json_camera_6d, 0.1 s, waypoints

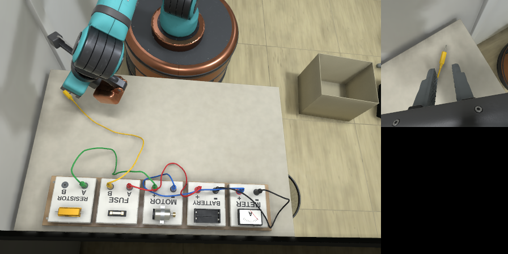R -310 -116 760, -56 15 81, 32 -87 38, 25. Camera 789, 12 -36 -92
{"arm": {"position": [-0.310, -0.116, 0.760], "rotation": [-0.765, -0.468, -0.442, 0.316, -0.871, 0.376], "gripper": 0.025}}

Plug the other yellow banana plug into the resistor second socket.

{"arm": {"position": [-0.322, -0.107, 0.775], "rotation": [-0.703, -0.599, -0.383, 0.477, -0.797, 0.371], "gripper": 0.025}}
